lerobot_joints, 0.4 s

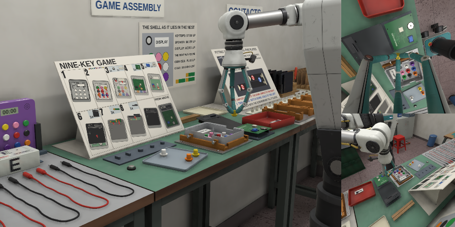R joints 112 60 -109 112 -82 84 99, 449 -228 869, -7 1 -100, -65 76 5, 8, tips 0 -11 199, 9 5 199, -9 5 199. Torso joints 267. Camera -253 887 1151, 65 -73 -22, -75 -67 1
{"j1.pos": 112.1, "j2.pos": 60.1, "j3.pos": -109.0, "j4.pos": 112.0, "j5.pos": -81.7, "j6.pos": 84.3, "j7.pos": 99.2, "grip.pos": 5, "thumb_x.pos": 0.0, "thumb_y.pos": -10.8, "thumb_z.pos": 198.6, "index_x.pos": 9.3, "index_y.pos": 5.1, "index_z.pos": 198.9, "middle_x.pos": -9.0, "middle_y.pos": 4.9, "middle_z.pos": 199.1, "t1.pos": 266.6}

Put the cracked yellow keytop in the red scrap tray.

{"j1.pos": 115.4, "j2.pos": 75.9, "j3.pos": -111.1, "j4.pos": 110.9, "j5.pos": -84.7, "j6.pos": 89.4, "j7.pos": 83.2, "grip.pos": 0, "thumb_x.pos": 0.0, "thumb_y.pos": -5.5, "thumb_z.pos": 196.8, "index_x.pos": 1.3, "index_y.pos": 0.7, "index_z.pos": 195.8, "middle_x.pos": -0.8, "middle_y.pos": -0.2, "middle_z.pos": 196.1, "t1.pos": 265.7}
